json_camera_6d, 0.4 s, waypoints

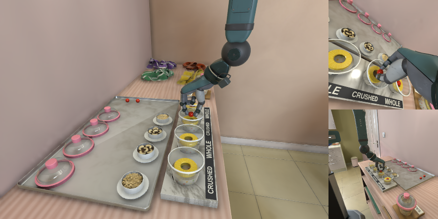R 95 10 612, 2 89 46, -90 -19 40, 6, tips 15 32 124, 16 62 125, 7 44 66. Base. Camera 375, -2 -89 -46
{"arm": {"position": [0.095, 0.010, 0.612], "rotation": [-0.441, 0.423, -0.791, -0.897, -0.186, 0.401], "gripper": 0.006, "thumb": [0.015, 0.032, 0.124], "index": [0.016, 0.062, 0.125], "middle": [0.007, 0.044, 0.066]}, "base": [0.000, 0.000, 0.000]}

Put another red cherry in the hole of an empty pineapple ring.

{"arm": {"position": [0.095, 0.022, 0.619], "rotation": [-0.441, 0.422, -0.793, -0.897, -0.186, 0.400], "gripper": 0.000, "thumb": [0.016, 0.036, 0.123], "index": [0.015, 0.058, 0.124], "middle": [0.006, 0.044, 0.066]}, "base": [0.000, 0.000, 0.000]}
